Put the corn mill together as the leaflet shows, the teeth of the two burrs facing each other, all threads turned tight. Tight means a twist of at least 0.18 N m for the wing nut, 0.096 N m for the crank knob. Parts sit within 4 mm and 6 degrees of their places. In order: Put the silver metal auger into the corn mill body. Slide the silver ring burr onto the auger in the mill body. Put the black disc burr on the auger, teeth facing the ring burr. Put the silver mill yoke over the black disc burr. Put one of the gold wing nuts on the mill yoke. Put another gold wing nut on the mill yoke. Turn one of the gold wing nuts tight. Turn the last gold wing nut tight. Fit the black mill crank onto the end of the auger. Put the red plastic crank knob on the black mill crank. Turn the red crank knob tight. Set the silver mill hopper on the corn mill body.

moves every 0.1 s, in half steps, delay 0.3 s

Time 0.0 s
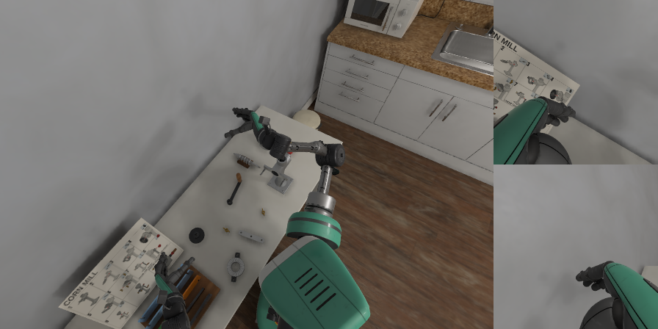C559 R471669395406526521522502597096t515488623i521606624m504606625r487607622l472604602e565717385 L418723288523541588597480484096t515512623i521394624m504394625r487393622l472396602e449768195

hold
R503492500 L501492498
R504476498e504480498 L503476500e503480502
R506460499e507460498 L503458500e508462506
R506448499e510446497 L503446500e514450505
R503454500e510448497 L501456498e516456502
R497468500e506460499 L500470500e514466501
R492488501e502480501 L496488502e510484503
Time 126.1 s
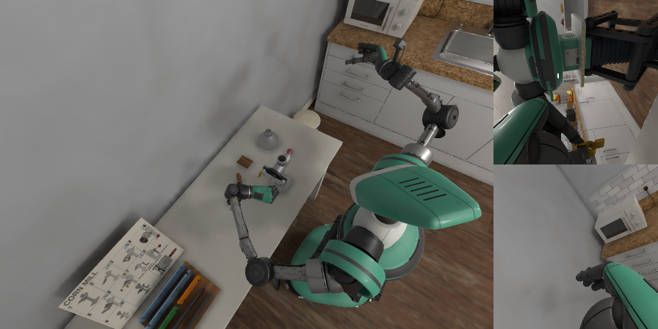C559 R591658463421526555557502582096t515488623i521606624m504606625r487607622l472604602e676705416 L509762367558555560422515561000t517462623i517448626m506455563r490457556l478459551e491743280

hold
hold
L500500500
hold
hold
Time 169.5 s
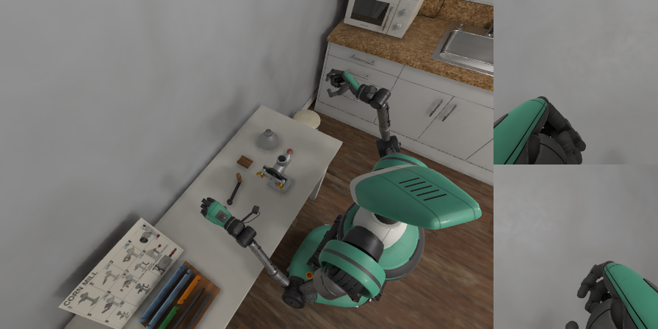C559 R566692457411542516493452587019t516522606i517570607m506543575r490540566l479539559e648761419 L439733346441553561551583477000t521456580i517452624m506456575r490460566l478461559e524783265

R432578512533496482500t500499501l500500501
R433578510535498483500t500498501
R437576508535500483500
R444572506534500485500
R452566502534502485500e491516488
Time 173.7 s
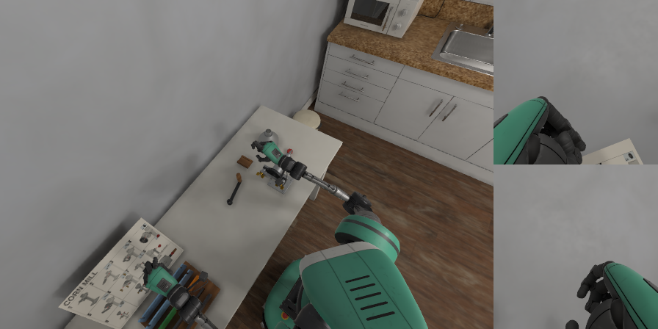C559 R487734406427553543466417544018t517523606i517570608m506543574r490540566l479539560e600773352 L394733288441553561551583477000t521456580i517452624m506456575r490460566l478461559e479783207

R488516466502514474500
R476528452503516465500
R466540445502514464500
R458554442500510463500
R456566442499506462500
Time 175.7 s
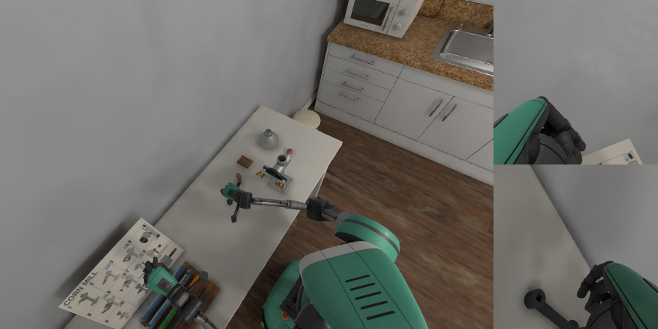C559 R453796380508593535410491543018t517523606i517570608m506543574r490540566l479539560e554771348 L394733288441553561551583477000t521456580i517452624m506456575r490460566l478461559e478783207

hold
hold
R501516506
R502530511499500502500
R504546515500502503500
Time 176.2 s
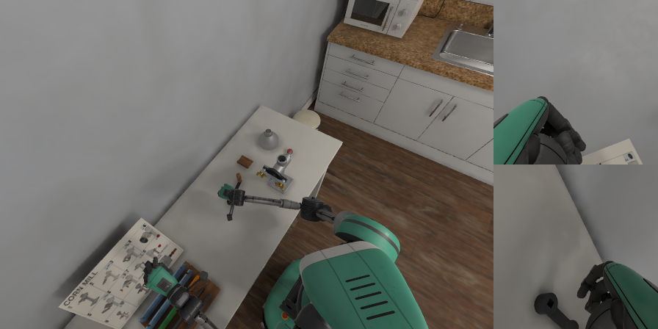C559 R449802381514594532408501540018t517523606i517570608m506543574r490540566l479539560e548768347 L394733288441553561551583477000t521456580i517452624m506456575r490460566l478461559e478783207

R503548517
R505548514
R503536510
R502520504
R502506501
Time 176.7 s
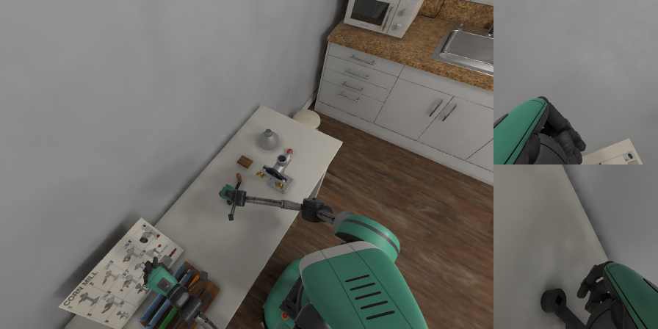C559 R450810384513594532409499540018t517523606i517570608m506543574r490540566l479539560e549769346 L394733288441553561551583477000t521456580i517452624m506456575r490460566l478461559e478783207

hold
hold
hold
hold
R500500500
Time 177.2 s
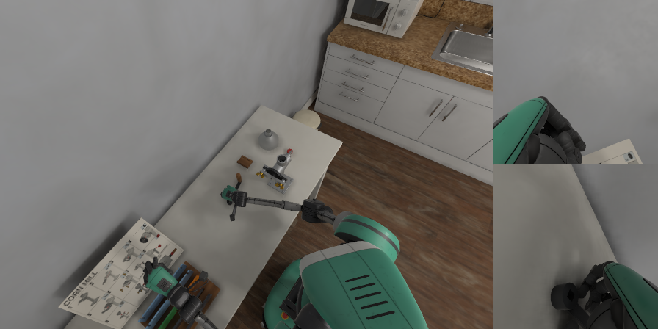C559 R450815385513594532409499540018t517523606i517570608m506543574r490540566l479539560e550770345 L394733288441553561551583477000t521456580i517452624m506456575r490460566l478461559e478783207

R500504500
R500508497
R500512497
R501516496i500501500
R501498498
hold
Ri500501501
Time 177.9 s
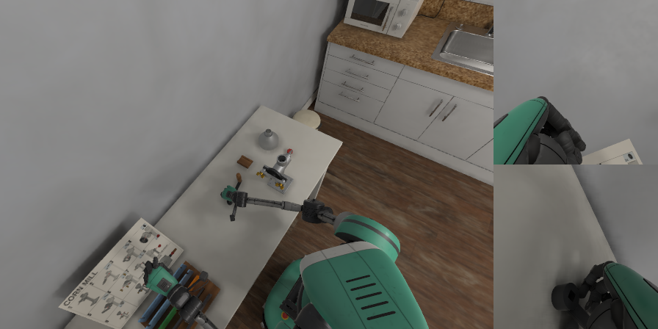C559 R450815385513594532409498540018t517523606i517570607m506543574r490540566l479539560e550770345 L394733288441553561551583477000t521456580i517452624m506456575r490460566l478461559e478783207

hold
Ri500500501
hold
R500500497t501505500i501495500
hold
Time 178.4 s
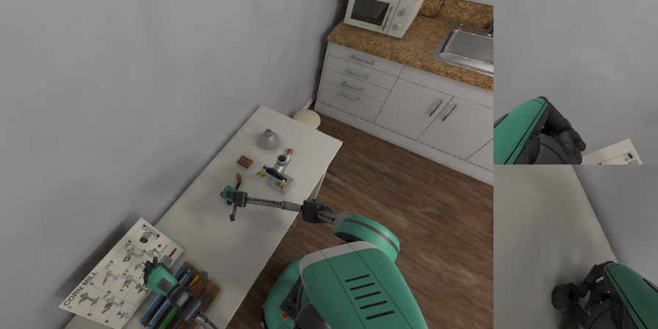C559 R450815385513594532409499540019t517523606i517571607m506543574r490540566l479539560e550770345 L394733288441553561551583477000t521456580i517452624m506456575r490460566l478461559e478783207

Ri500495500
Ri500495500
Rt500501500i500495500
Rt500501500i501495500
Rt500503500i501495500
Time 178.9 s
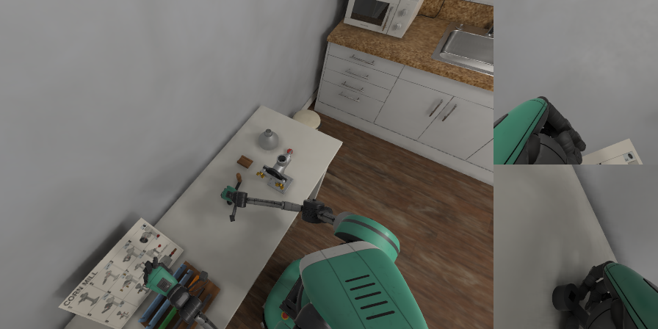C559 R450815385513594532409499540012t518528606i518566608m506543574r490540566l479539560e550770345 L394733288441553561551583477000t521456580i517452624m506456575r490460566l478461559e478783207

Rt500504500i501495500
Rt500503500i499500500
R500502500t501506497i501494497m500500498r500500499l500500499
Rt501513493i502488492m500500497r500500497l501500497
Rt502518490i504482489m500500497
Rm500500497r500500497
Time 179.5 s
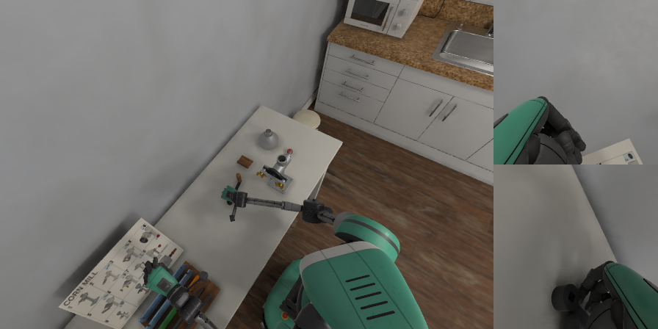C559 R450815385513594532409499540006t517531607i518560608m506543574r490540566l479539560e550770345 L394733288441553561551583477000t521456580i517452624m506456575r490460566l478461559e478783207

Rt502518490i504481489m500500497r500500497l501500497
Rm500500497
Rm500500497r500500497
R502504501i504481488m500500497r500500497l500500498
hold
R502502501m500500497r500501497l500501498
